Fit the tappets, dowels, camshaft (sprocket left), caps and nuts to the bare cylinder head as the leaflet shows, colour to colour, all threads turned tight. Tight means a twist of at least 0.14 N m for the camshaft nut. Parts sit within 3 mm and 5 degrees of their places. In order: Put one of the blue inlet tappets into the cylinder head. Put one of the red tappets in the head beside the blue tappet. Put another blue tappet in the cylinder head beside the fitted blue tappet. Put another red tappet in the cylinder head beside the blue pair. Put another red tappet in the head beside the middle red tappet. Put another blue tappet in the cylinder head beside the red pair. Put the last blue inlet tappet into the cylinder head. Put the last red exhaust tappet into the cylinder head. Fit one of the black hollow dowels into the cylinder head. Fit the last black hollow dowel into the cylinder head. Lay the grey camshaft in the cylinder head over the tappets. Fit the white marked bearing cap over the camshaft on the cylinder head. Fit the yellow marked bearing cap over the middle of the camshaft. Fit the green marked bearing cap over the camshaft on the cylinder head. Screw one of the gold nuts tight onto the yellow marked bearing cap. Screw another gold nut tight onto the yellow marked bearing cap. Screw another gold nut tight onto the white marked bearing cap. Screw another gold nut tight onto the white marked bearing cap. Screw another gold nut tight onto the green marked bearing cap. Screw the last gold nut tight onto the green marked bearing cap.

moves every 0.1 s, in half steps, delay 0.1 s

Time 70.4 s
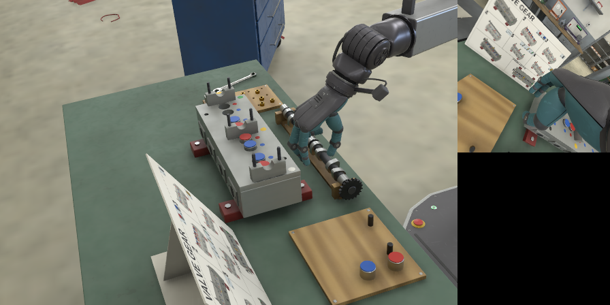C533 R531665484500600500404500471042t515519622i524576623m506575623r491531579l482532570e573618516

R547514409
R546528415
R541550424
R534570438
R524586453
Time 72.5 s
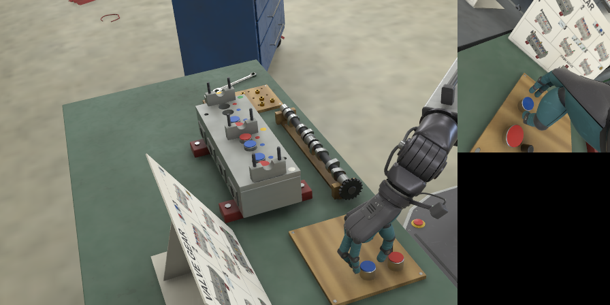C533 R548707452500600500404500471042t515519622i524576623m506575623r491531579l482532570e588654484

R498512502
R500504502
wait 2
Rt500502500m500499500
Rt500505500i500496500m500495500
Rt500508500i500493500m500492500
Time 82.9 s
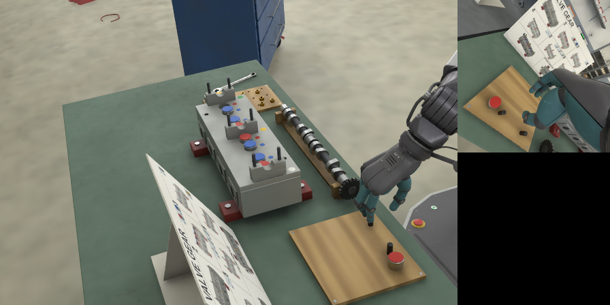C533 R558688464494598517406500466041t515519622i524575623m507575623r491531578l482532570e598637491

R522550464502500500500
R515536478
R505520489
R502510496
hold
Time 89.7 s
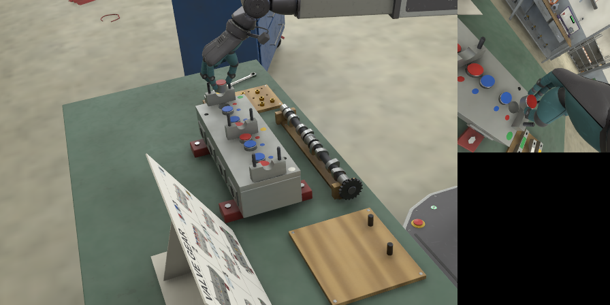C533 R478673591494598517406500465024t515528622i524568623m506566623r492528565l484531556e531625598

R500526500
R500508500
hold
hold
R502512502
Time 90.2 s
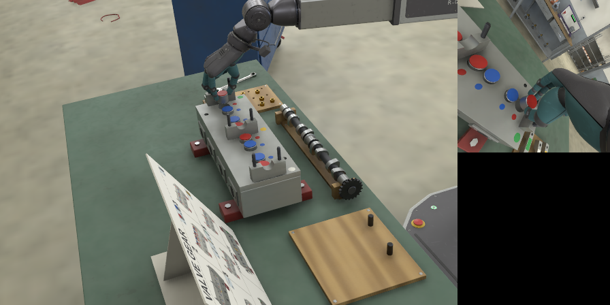C533 R478679591494598517406500465024t514528622i524568623m506566623r492528564l483531557e531631598

R504524502
R502522502
R500512502
R498506502
R498506502
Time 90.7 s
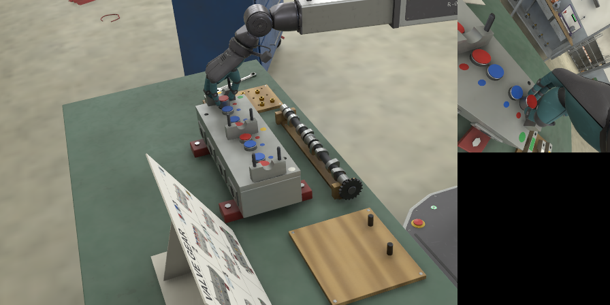C533 R478683592494598517406500465024t514528622i524568623m506566623r492528564l483531557e531634599

R498512502
R500516500
R500510500
hold
hold
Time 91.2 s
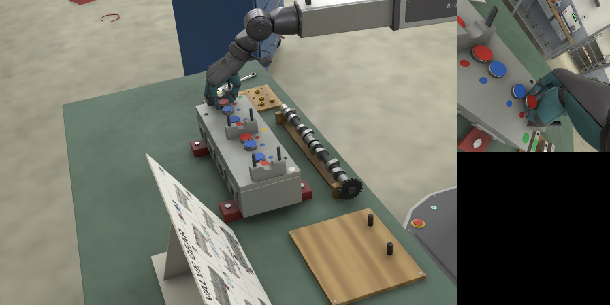C533 R478686592494598517406500465024t514528622i524568623m506566623r492528564l483531557e531637599

R500500500t501506498i499496499m500496499r500500499
Rt500501500i500501500m500501500r500500499l500500499
Rt500499500r500500499l500500499
R500498500i500501500m500501500r499500500l500500501
R500490500t500499500i500501500m500501500r500500501l500500501
R498482500i500501500
R498478502t500495500i500505500m500506500r500500503l500500502
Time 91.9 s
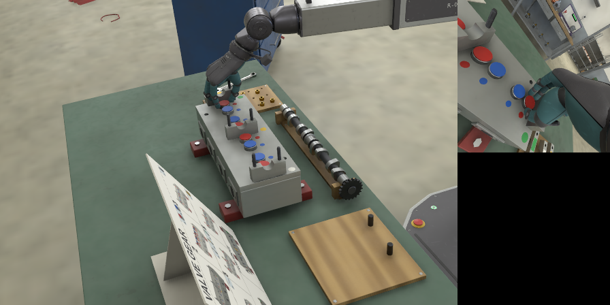C533 R478685592494598517406500465028t514526622i524569623m506568623r492528565l483531556e531636599

R500478502t501493500i500507500m500507500l500501505
R500478500i500505500r499502507l500501510
R500474500t501497500r499502506l500500506
R498462500r500501505l500500504
R498450500r500501503l500500505
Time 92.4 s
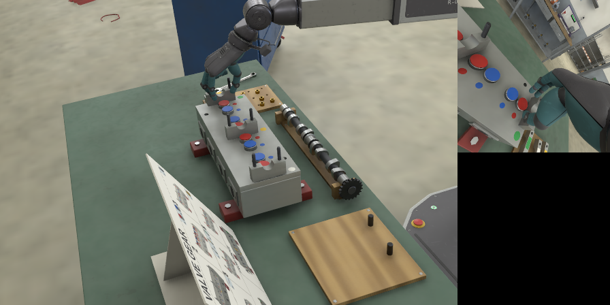C533 R478678592494598517406500465041t515519622i524576623m506575623r491530573l482531564e531630599

R500448500r500501503
R500450502r500501503
R500470502r500501502l500501502
R498490500l500501502
R498500500
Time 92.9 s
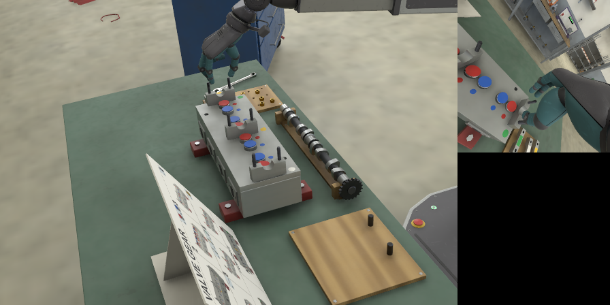C533 R478666592494598517406500465041t515519622i524576623m506575623r492531577l482531569e531620599

hold
Rl500501501
hold
hold
R500502500
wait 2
R498500500
hold
Rt500499500i499502500m500500499
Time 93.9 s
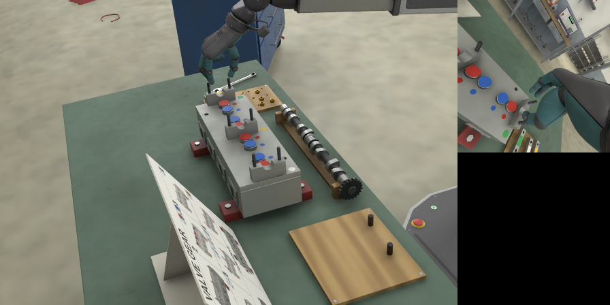C533 R478667592494598517406500465041t515519622i524576623m506575623r492532578l482532570e531620599

Rt500493501i498509500m500491496
Rt500483502i495518499m499476487
Rt500476500i495523496m499469478
Rt500478499i494519496m500472470
Rm501485480
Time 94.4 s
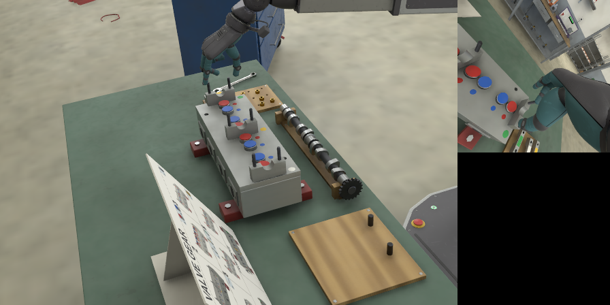C533 R478667592494598517406500465057t515500624i519596621m505548607r492532578l482532570e531620599

Rm501494490
Rm501497494
hold
R502496496t500503500i499497501
R507488489t500507500i499494502
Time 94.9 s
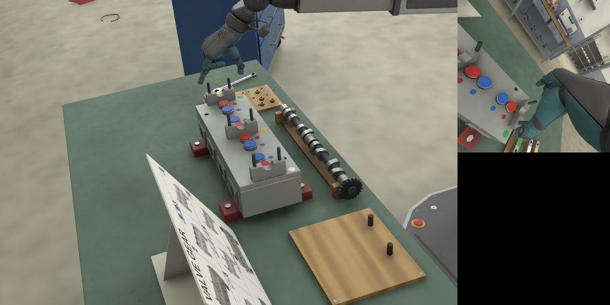C533 R478667592494598517406500465064t515490622i516603619m506536588r492532578l482532570e531620599

R519486474t500510500i499491503m500500499
R534494456498500498500t500511500i500490503
R546500439496502498500t500510500i500490502
R555500424496502500500t500511500i500489502
R562498417496500500500t500510500i500489501
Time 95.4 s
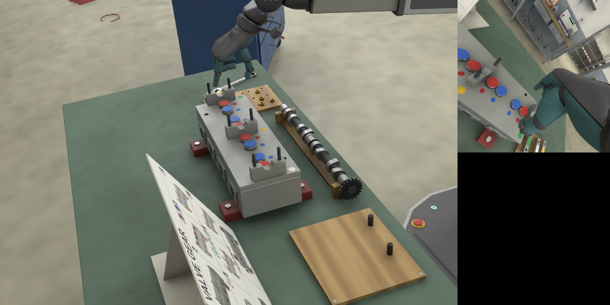C533 R487665580495599516406500466043t515505622i515589622m506536587r492532578l482532570e538618591

R565498413496500498500t500508500i500489501
R565500415496502498500t500506500i500490500
R565500413494502497500t500504500i500489500
R565500413494500497500t500505500i500493500
R565500415496500498500t500506500i500494500
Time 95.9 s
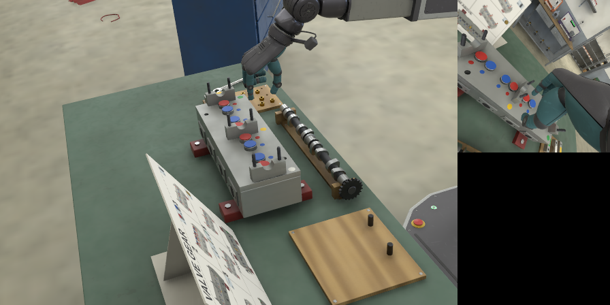C533 R506665556496599512406500467024t515516622i515573623m506536587r492532578l482532570e555618572

R565500415494502497500t500508500
R563500415t500508500
R563502415496500498500t500501499i500495499
R565502415494500497500t501509497i501487498m500499497r500499497l501500498
R565506415494502497500t500503500i500501500m499500500r499500500l501500501
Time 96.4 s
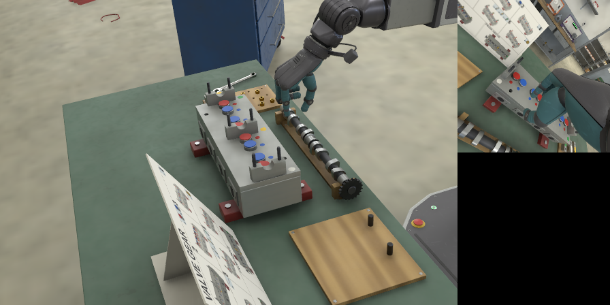C533 R524665531497600509405500468012t515524622i515566623m506536587r492532578l482532570e571618554

R562516417494502497500t501508498i501496499m500500499r500500499l501500500
R560530421t500499501i499507501m500501502r500500501l500500502
R558544422496500498500
R553556430494500497500m500500501
R548566435494500499500
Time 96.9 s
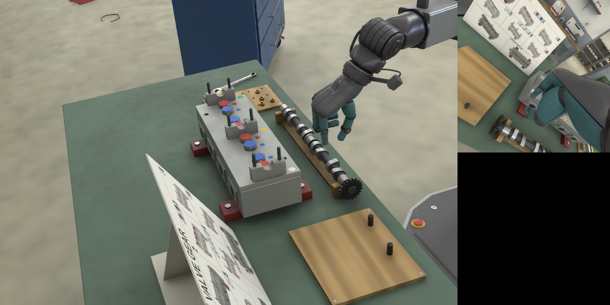C533 R542673508499600505405500470009t515528622i515567623m506537587r491531578l481532571e585624536

R546572439494500497500
R543574441494502497500
R541570446
R533560458496500500500
R522546468
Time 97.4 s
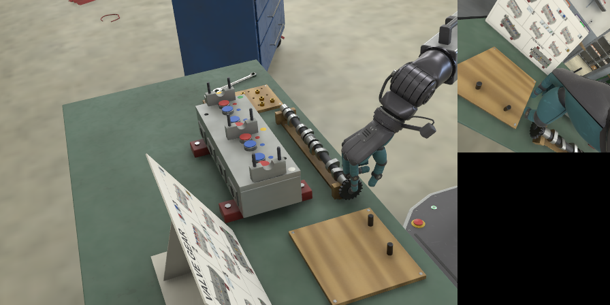C533 R555693492500600502404500471010t515527622i515568623m506536587r491531578l481532571e596640523

R512530483
R505518493
hold
hold
hold
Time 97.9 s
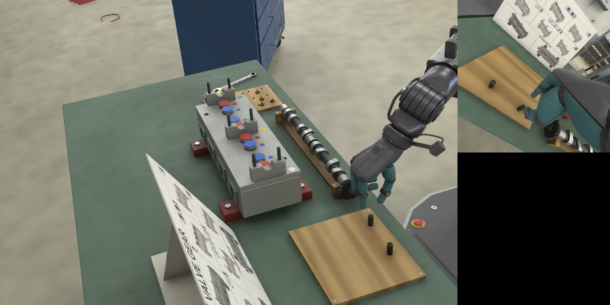C533 R557699488500600501404500471010t515527622i515568623m506536587r491531578l481532571e599647519

hold
hold
R498498502
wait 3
R498518504498500498500
R497536506
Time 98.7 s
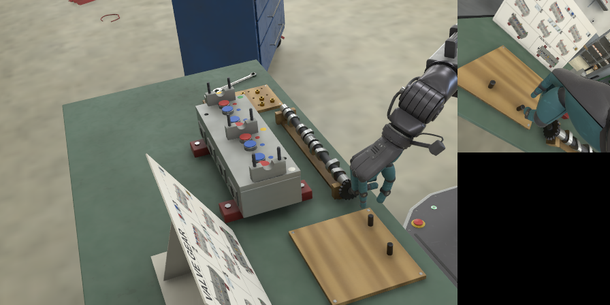C533 R557699488500600500404500471010t515527622i515568623m506536587r491531578l481532571e599647519

R497536506
R498532504
R498528504
R498524502
R498514502
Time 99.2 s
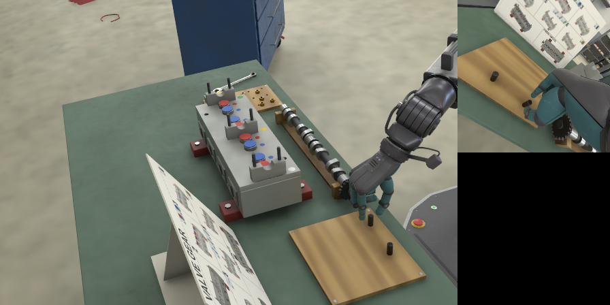C533 R557708489501600500404500471010t515527622i515568623m506536587r491531578l481532571e598654520

hold
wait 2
Rt500504500i501496499
Rt500505500i501494499
Rt500505500i501496499
Rt500504500i500501500
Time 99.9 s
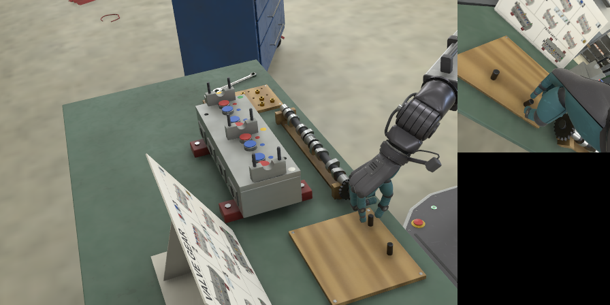C533 R557710489501600500404500471005t515530622i516564622m506536587r491531578l481532571e598656520

Rt499504500i499503501
Rt500504500i499503501
Rt500504500i499506501
Rt500504500
Rt500504500
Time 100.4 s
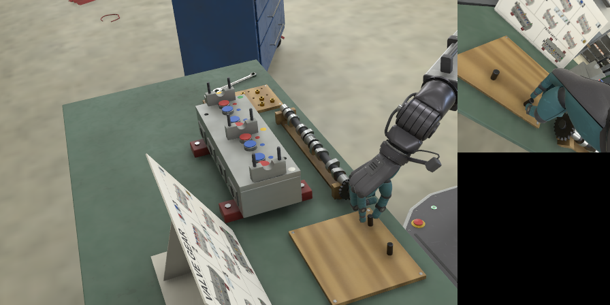C533 R557710489501600500404500471000t515536622i515567623m506536587r491531578l481532571e598656520

Rt500504500
Rt500504500
Rt500504500
Rt500504500
Rt500503498i501493499m500499499l501500500
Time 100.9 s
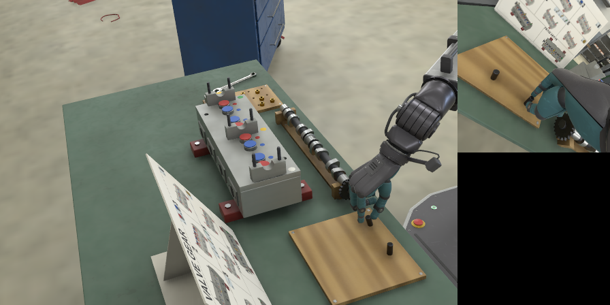C533 R557710489501600500404500471000t515540623i515570623m506537587r491531578l481532571e598656520

Rt500504497i501491499m500498496r500499496l501500497
Rt499503499i500495499m500499500r500500499l501500500
Rt499499500i500501500
Rt500503499i501500500m500499500
Rt500504498i500498500m500498496r500499496l501500497
